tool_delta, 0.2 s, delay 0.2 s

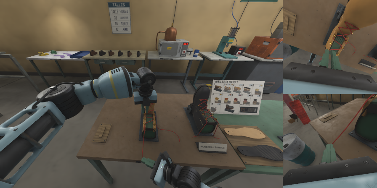R 16 555 179, -75 46 46, 53 1 85, 0. L 19 392 368, 0 100 0, 99 0 13, 9. Base. Camera 614, 0 60 80, 100 0 0

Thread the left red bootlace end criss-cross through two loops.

R493493499500500500501 L500500500500500500501 B500500500
